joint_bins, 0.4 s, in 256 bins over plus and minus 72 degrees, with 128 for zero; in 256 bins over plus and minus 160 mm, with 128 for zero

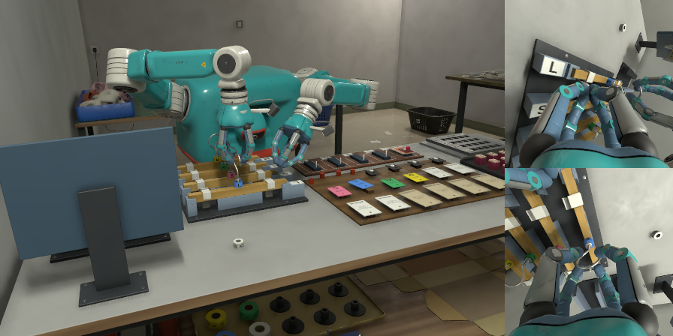R joints 112 63 -90 83 113 -92 115, 532 -270 952, 0 -1 -100, 30 -95 1, 26, tips 0 -20 123, 20 0 123, 0 20 124, -20 0 123. L joints 94 20 -62 75 -94 55 45, 535 -151 916, 21 -68 -71, 82 -27 50, 1, tips 0 7 124, 7 0 122, 0 -7 122, -8 0 123. Torso joints 285. Base. Camera 1358 -677 1241, -83 45 -33, 49 87 -4

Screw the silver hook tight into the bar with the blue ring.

132 128 121 126 133 131 180 77 128 121 128 135 128 128 128 135 128 121 128 129 128 128 128 128 128 128 128 0 128 128 128 128 128 128 128 128 128 128 128 128 127 128 128 128
